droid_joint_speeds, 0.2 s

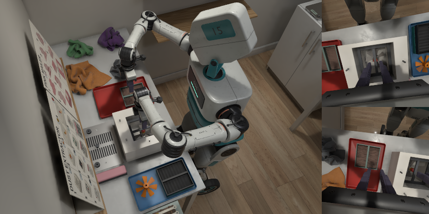R joints 99 51 -88 110 -81 96 -125, 424 -219 173, 0 0 -100, -9 100 1, 34. L joints 106 13 -102 98 -76 80 -92, 404 1 132, 0 1 -100, -9 100 1, 30. Torso joints 337. Base. Camera 541 709 1386, -17 -52 -84, -96 26 3

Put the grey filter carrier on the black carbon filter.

[0.00, 0.00, 0.00, 0.00, 0.00, 0.00, 0.00, 0.73, -0.12, -0.03, -0.09, 0.01, -0.13, -0.11, 0.04, 0.76, 0.001, 0.000, 0.000, 0.00]
